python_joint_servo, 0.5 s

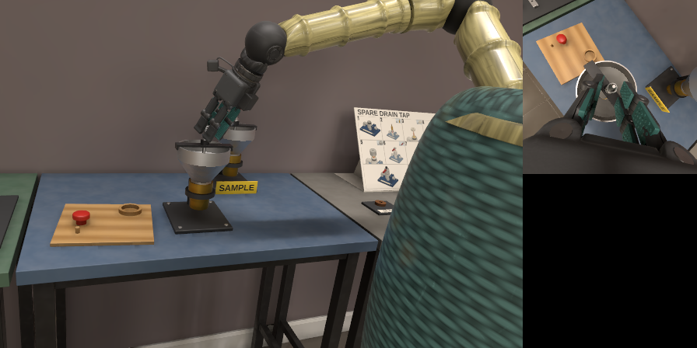R joints 135 30 60 117 96 55 64, 699 7 1017, 46 17 -87, 34 -94 0, 30. Torso joints 490. Camera -60 537 1215, 70 -65 -30, -64 -75 13
arm.servo_j([2.360, 0.531, 1.040, 2.047, 1.670, 0.952, 1.108])
arm.gripper.move(0.030)
torso.move(0.490)

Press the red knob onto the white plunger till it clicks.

arm.servo_j([2.370, 0.533, 1.050, 2.035, 1.696, 0.965, 1.088])
arm.gripper.move(0.036)
